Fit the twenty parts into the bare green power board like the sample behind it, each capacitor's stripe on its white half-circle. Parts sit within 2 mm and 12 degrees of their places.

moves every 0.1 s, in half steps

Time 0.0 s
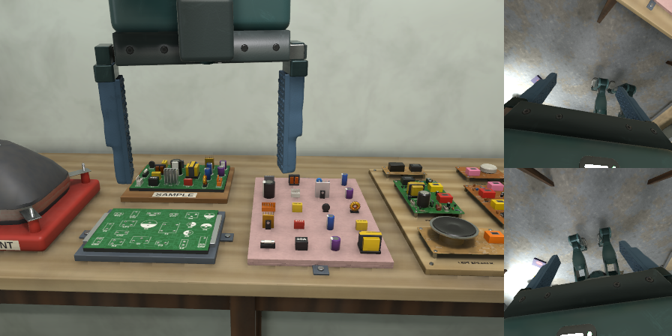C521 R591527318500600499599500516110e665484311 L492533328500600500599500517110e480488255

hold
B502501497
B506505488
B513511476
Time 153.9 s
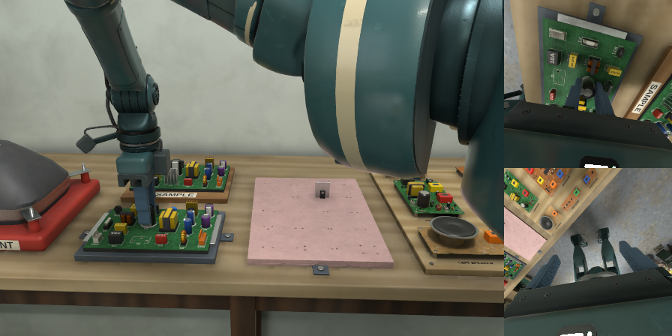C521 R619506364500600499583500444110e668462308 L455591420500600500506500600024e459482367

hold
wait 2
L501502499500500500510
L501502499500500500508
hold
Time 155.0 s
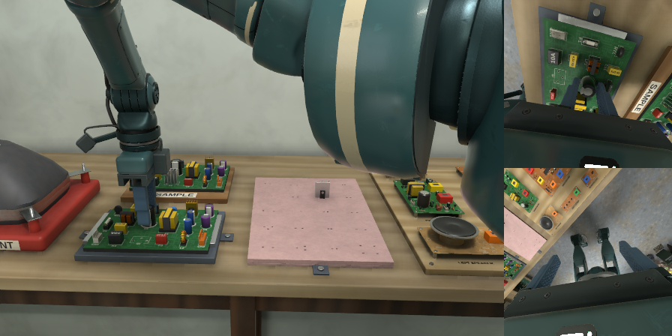C521 R619506364500600499583500444110e668462308 L455590420500600500506500600032e459482367

L500440500
L507418504500500500496
L543432515
L581462530e521476519
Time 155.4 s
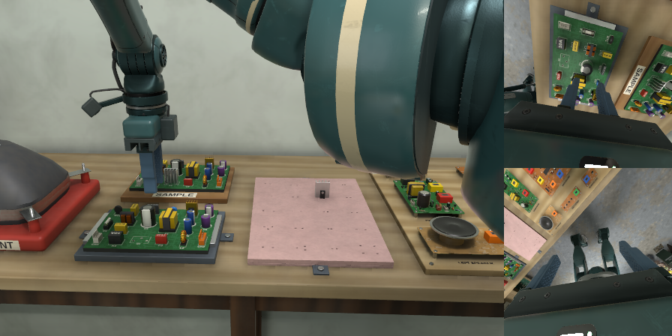C521 R619505364500600499583500444110e668462308 L461576422500600500506500600032e461474362

L604486540e523492540
L613498542e518508546
L615500542
L614500544
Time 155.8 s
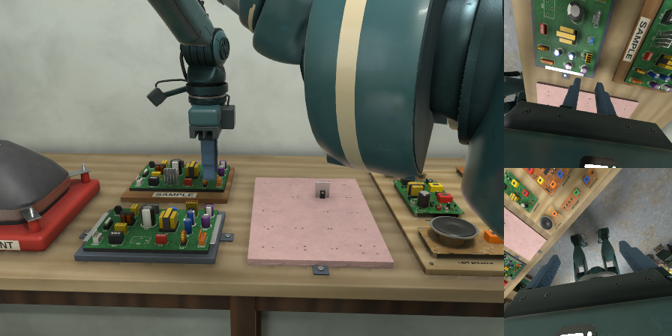C521 R619505364500600499583500444110e668462308 L485575431499600499506501600028e465475372

L616500545
L614500544
L604500540e518548554
L594498536e531534555
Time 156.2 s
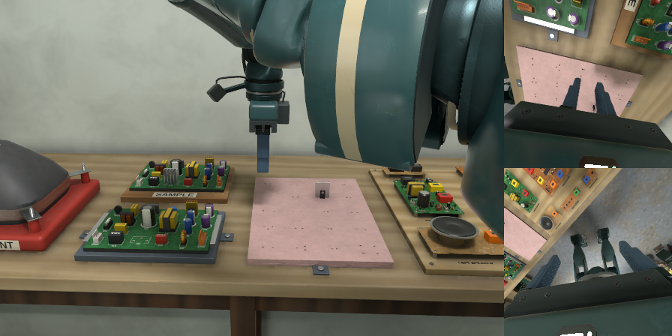C521 R619506364500600499583500444110e668462308 L508575440499600499505501600028e469485384

L591498536e551508557
L594504536e577482561
L598512537
L591526534e593486555
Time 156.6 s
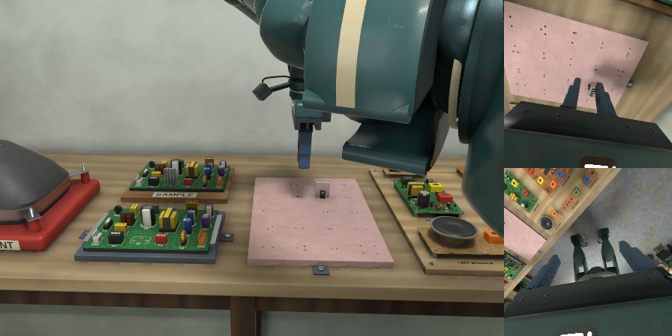C521 R619506364500600499583500444110e668462308 L528577447499600499505501600028e484484397

L575540527
L549540517
L523532510
L509518505
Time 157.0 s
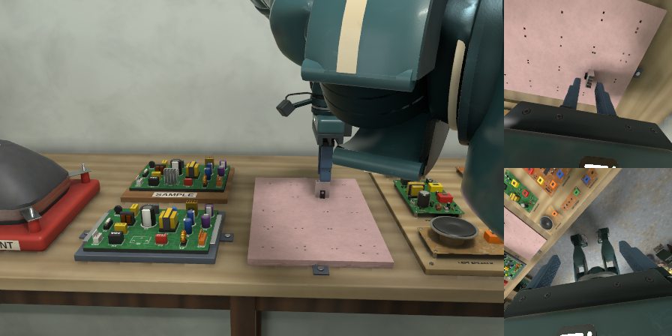C521 R619506364500600499583500444110e668462308 L536585450499600499505501600028e496485405

hold
hold
hold
hold
L496504499500502500500
